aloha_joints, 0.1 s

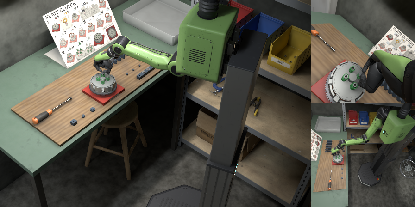R joints 15 5 83 -62 9, 574 -206 966, 0 0 -100, 99 -15 0, 0, tips 17 35 107, 19 55 109, 7 45 70, -10 42 62. Torso joints 928. Base. Camera -223 1238 2317, 24 -68 -69, -93 -37 4
[0.256, 0.091, 1.453, -1.074, 0.153, 0.00, 0.017, 0.035, 0.107, 0.019, 0.055, 0.109, 0.007, 0.045, 0.070, -0.010, 0.042, 0.062, 0.928, 0.000, 0.000, 0.000]

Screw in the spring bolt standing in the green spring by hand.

[0.255, 0.092, 1.453, -1.072, 0.153, 0.05, 0.019, 0.032, 0.106, 0.019, 0.060, 0.108, 0.007, 0.045, 0.069, -0.010, 0.042, 0.062, 0.928, 0.000, 0.000, 0.000]
